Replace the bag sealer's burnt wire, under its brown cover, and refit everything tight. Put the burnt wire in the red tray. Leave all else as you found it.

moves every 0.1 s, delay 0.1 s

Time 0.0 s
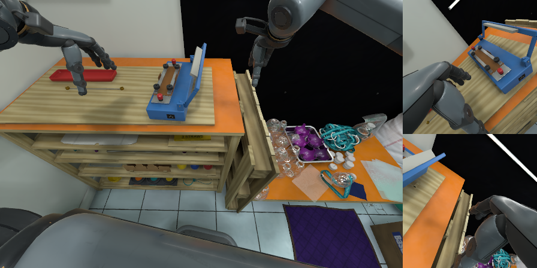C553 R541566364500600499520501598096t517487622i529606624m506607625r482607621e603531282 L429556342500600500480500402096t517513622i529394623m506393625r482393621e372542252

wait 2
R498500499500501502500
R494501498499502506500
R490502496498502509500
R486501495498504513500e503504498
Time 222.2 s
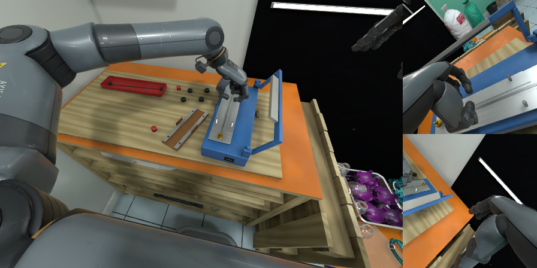C553 R595539333500600500493500600096t517487622i529606623m506607625r482607621e625535236 L524586356499600500401499511005t517469607i525439609m506456575r487459566e422533320

hold
hold
hold
Lt500503504i500495506m500500504
Lt499515513i501482515m500496522
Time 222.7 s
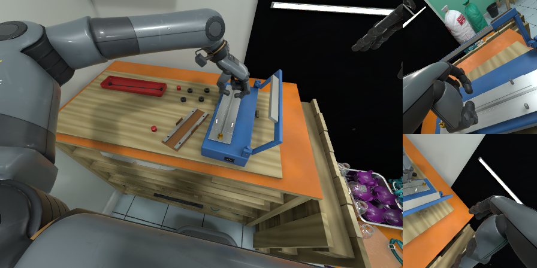C553 R595539333500600500493500600096t517487622i529606623m506607625r482607621e625535236 L524583356499600500401499511006t517469608i525438610m506457576r487459566e422532320

Lt499531515i503466515m500474541
Lt500536510i503466508m500451542
Lt501528503i502475500m500443526
Lm500464508
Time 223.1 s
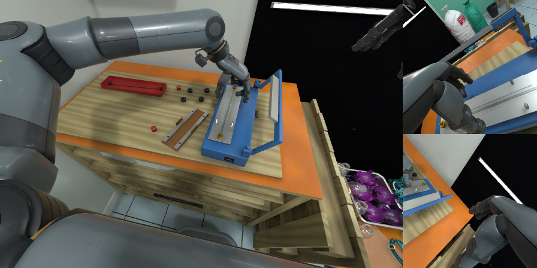C553 R595539333500600500493500600096t517487622i529606623m506607625r482607621e625535236 L524583356499600500401499511085t516506623i529398625m506412624r487459566e422532320

Lt501507498m500481500
Lt500503499i500498499
hold
hold
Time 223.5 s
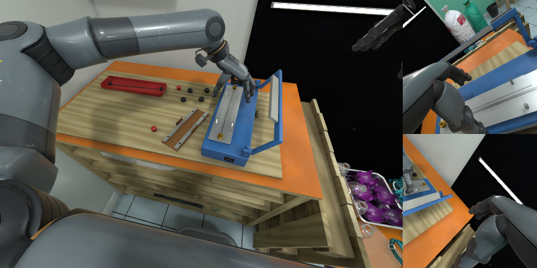C553 R595539333500600500493500600096t517487622i529606623m506607625r482607621e625535236 L524583356499600500401499511096t517513622i529397625m506393625r487459566e422532320

hold
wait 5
L492498508500497500500t500488502i500503500m500505500
L482497518500494500500t500483502i499508500m500511500
L470500529500492500500t500483501i499510499m500512500e486499494
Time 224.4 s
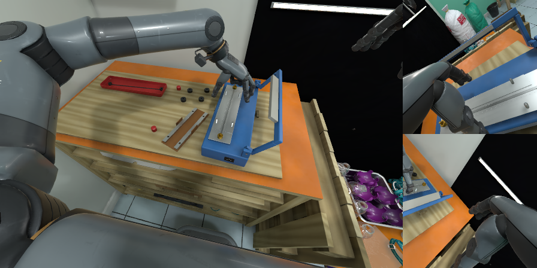C553 R595539333500600500493500600096t517487622i529606623m506607625r482607621e625535236 L522583357499600500400499509096t517510622i528399625m506394624r487459566e421532319

L461505538500489500500t500487500m500512500e484501493
L456509542500487499500t500488500i499507499m500512500e484505494
L455511544500487500500t500486500i499510500m500512500e488505495
L456513543500487500500t500492500i499513500m500512500
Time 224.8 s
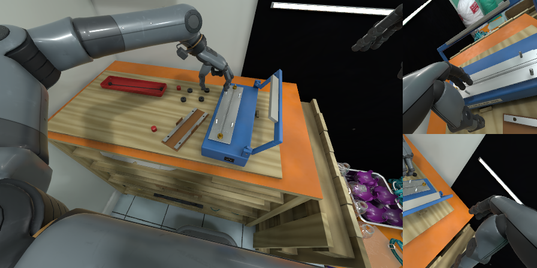C553 R595539333500600500493500600096t517487622i529606623m506607625r482607621e625535236 L507584373500600499400500493064t517490624i527411624m506410624r487459566e415533317

L456515543500487500500t500496500i499512500m500512500
L456516543501487500500t500498500i499510500m500511500
L457518542501488500500i500505500m500505500
L458522541501488500500t500497500i500503500m500504500e506509504
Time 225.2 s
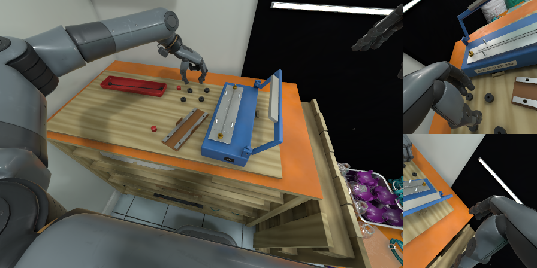C553 R595538333500600500493500600096t517487622i529606623m506607625r482607621e625535236 L487590392500600499403500474040t517482624i526426625m506425625r487459566e412537316

L463524537500488500500t500497500
L474522526501491500500t500499500m500501500
L485520514501495500500t500495499i500504499m500503499r500500499
L493511506t500499500i500501500m500501500r500501500
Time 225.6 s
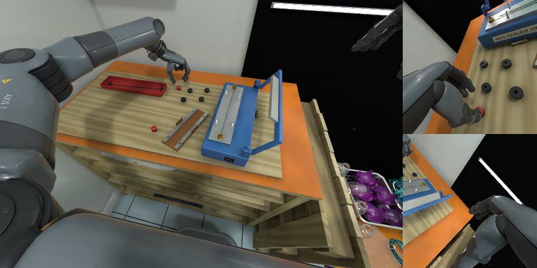C553 R595539333500600500493500600096t517487622i529606623m506607625r482607621e625535235 L472601407501600499409501458034t517479624i526428625m506429625r487459566e416543318

Lt500494499i500502499m500503499r500500499
Lt500501500i500498500m500499500r500500501
L500500500500499501500t500501500
Lm500498501
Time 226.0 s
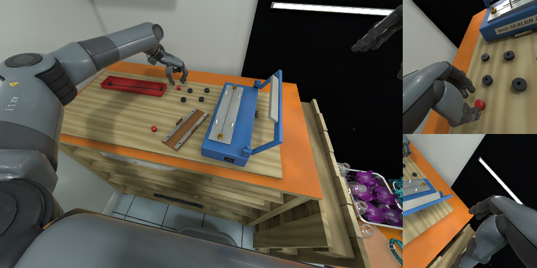C553 R595539333500600500493500600096t517487622i529606623m506607625r482607621e625535235 L470604409501600500410501457028t517475623i526431624m506431624r487460566e416544319

L501500500500500500500
L501500500
L500505499
L500510498
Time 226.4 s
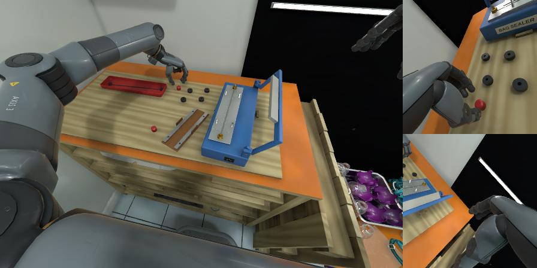C553 R595539333500600500493500600096t517487622i529606623m506607625r482607621e625535235 L470605409500600500410500456032t517477623i526429624m506429625r487460567e416545319

L500512499
L500511500
L500511500
L500509500
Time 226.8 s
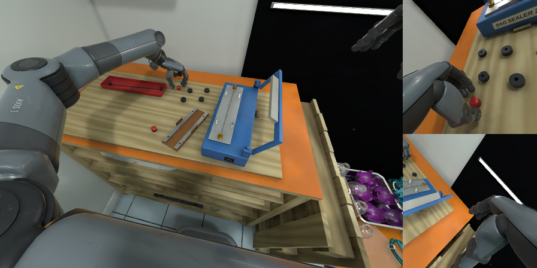C553 R595539333500600500493500600096t517487622i529606623m506607625r482607621e625535235 L470609409500600500410500456032t517477623i526429624m506429625r487460567e417546319

L500505500
hold
hold
L500500499t500498501i500501501m500503500
Lt500496501i500503501m500505500
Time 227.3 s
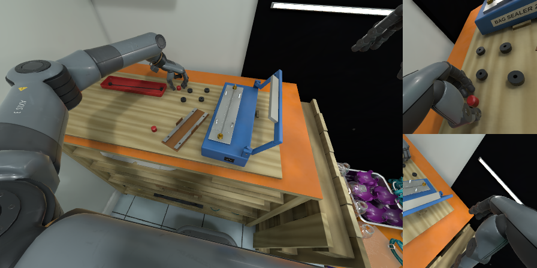C553 R595539333500600500493500600096t517487622i529606623m506607625r482607621e625535235 L470611409500600500410500456032t517477623i526429624m506430625r487460567e417548319

Lt500495500i500504500m500505500
Lt500494500i499506500m500505500
Lt500495500i499506500m500505500
Lt500495500i500505500m500505500
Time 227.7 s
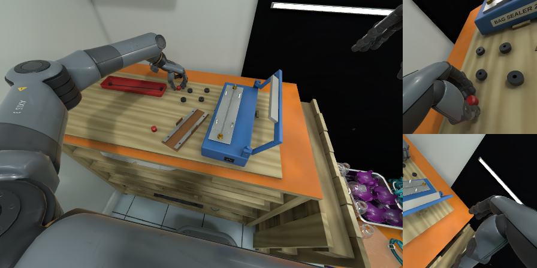C553 R595539333500600500493500600096t517487622i529606623m506607625r482607621e625535235 L470611408500600500410500456019t517471624i525435625m506436625r487460567e417548319

Lt500495500i499506500m500506500
Lt500499500i499506500m500506500
Lt500496499i500502499m500502499
Lt501491497i500502498m500502498r500500498
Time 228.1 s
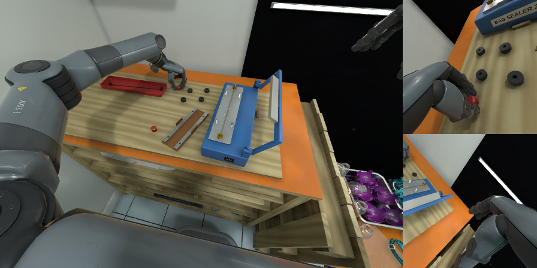C553 R595539333500600500493500600096t517487622i529606623m506607625r482607621e625535235 L470611408500600500410500456015t517471624i525439625m506440625r487460567e417548319

Lt501485495i500503498m500503497r500500497
Li500505498m500505497
L500499500t501489497i499507498r500500497
L502493499m500507497r500500497
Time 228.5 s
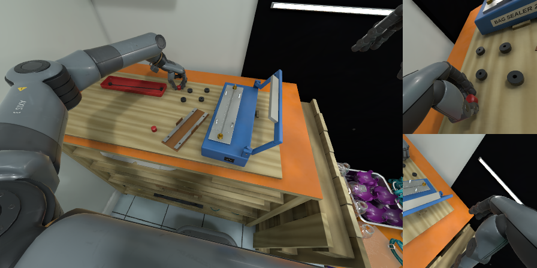C553 R595539333500600500493500600096t517487622i529606623m506607625r482607621e625535235 L470611408500600500410500456012t517467623i525438624m506439624r487460564e417548319

L506485498500502500500m500506498r500500497
L517479494500504500500r500500497
L530475490500506500500e506488502
L540472487500507500500r500499497e510484503
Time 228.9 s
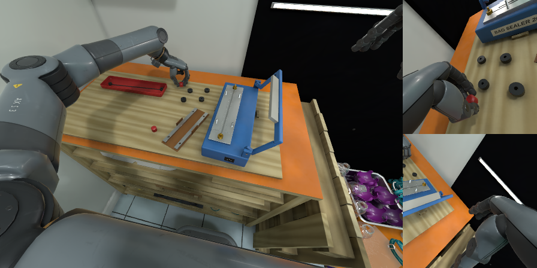C553 R595539333500600500493500600096t517487622i529606623m506607625r482607621e625535235 L477603406500600500408500461012t517468623i525438624m506440624r487459560e418544319

L546472485500508500500
L548473484500509500500
L549474484500509500500r500499498
L549476483500509500500e523491506
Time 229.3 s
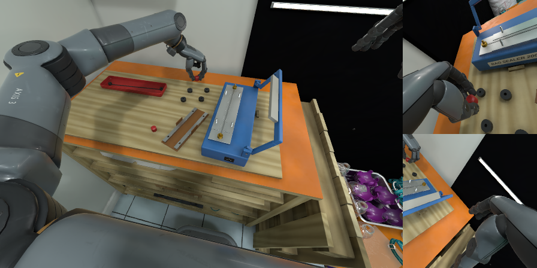C553 R595538333500600500493500600096t517487622i529606623m506607625r482607621e625535236 L498591399500600500404500473012t517468623i525438624m506440624r487458557e425539322

L549479482500509500500e526490506
L551482482500509499500e530491506
L552486483500509499500
L547494484500509500500
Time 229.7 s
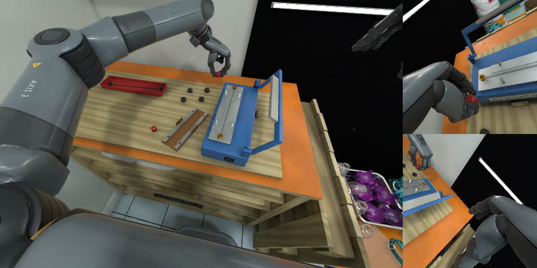C553 R595539333500600500493500600096t517487622i529606623m506607625r482607621e625535236 L520583392501600500401501487012t517468623i525438624m506440624r486458556e438535324

L541503486500508500500
L526512491500505500500
L513516496
L503511499500501499500
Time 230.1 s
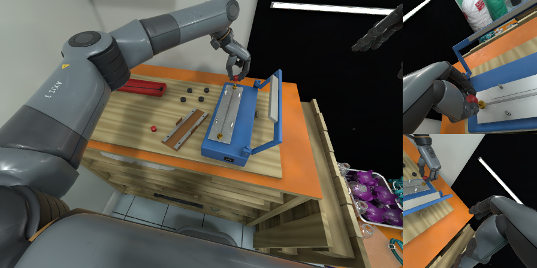C553 R595539333500600500493500600096t517487622i529606623m506607625r482607621e625535236 L532586387500600500400500495012t517468623i525438624m506440624r486458556e447537325

L500504500
L499500500
hold
hold
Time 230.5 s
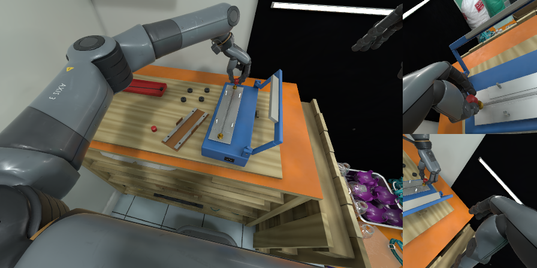C553 R595539333500600500493500600096t517487622i529606623m506607625r482607621e625535236 L533588387501600500400501496012t517468623i525438624m506440624r486458556e448539325

L499500500
L498501499
L499502499
L500503500
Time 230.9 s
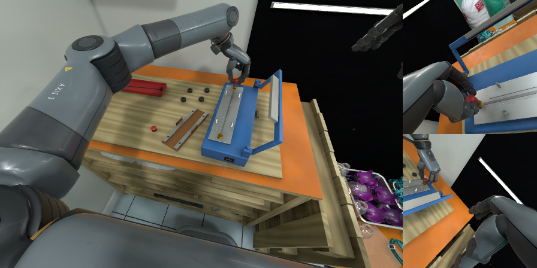C553 R595539333500600500493500600096t517487622i529606623m506607625r482607621e625535236 L533588387501600500400501496012t517468623i525438624m506440624r486458556e447539325

L500504500
L500505500
L500506499
L500506499
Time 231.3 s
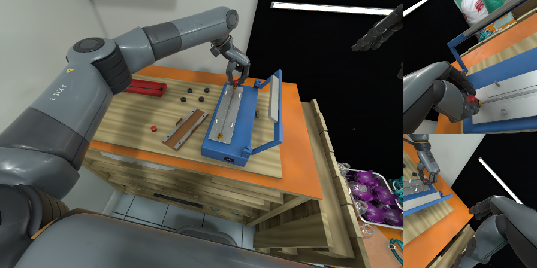C553 R595539333500600500493500600096t517487622i529606623m506607625r482607621e625535236 L533590387501600500400501496012t517468623i525438624m506440624r486458556e447540325

hold
L500501500
L500500500500500501500
Le501496499
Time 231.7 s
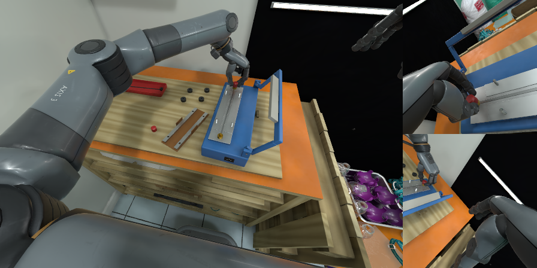C553 R595539333500600500493500600096t517487622i529606623m506607625r482607621e625535236 L533591387500600500400500496012t517467623i525438624m506440624r486458556e447541325

hold
hold
Lt500492498i500505499m500504498
Lt500497500i500502500m500501500
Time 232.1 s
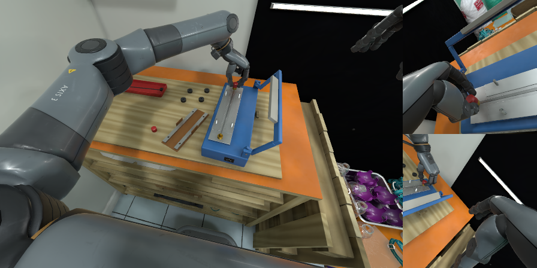C553 R595539333500600500493500600096t517487622i529606623m506607625r482607621e625535235 L533592387500600500400500496012t517468623i525438624m506439624r486458556e447540325

Lt500501500i500499500m500499500
Lt500501500i500499500m500499500
Lt500501500i500498500m500498500
Lt500502500i500498500m500498500
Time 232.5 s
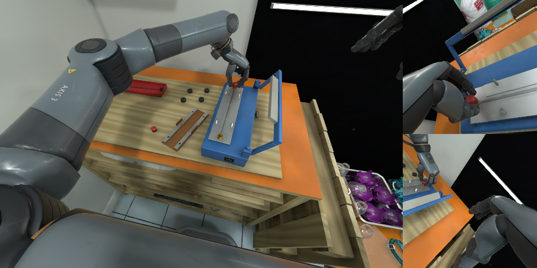C553 R595539333500600500493500600096t517487622i529606623m506607625r482607621e625535235 L533592387500600500400500496016t517470624i525436625m506438625r486458556e447540325

Li500498500m500498500
hold
Lm500498500r500501505
Lr500502506
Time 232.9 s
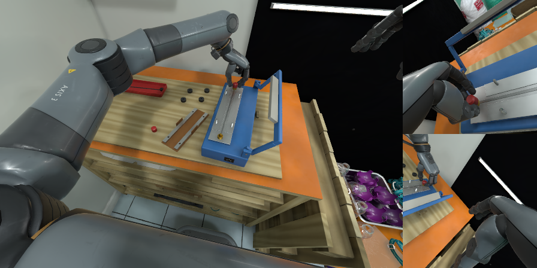C553 R595539333500600500493500600096t517487622i529606623m506607625r482607621e625535235 L533592387500600500400500496020t517471624i525435625m506435625r487458557e447540325

L500499500r500502507
L500495500t500501500r500501505
L501491500r500500504
L501490500
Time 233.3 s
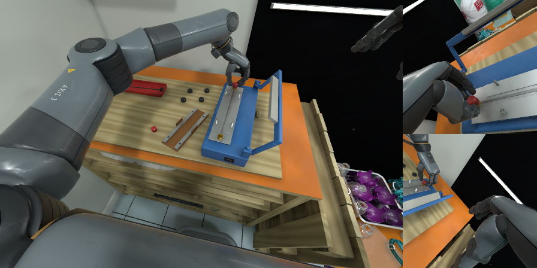C553 R595539333500600500493500600096t517487622i529606623m506607625r482607621e625535235 L533590387500600500400500496021t517472624i525435625m506434625r487460564e448540325

L502491500r500500502
L501494501
hold
hold
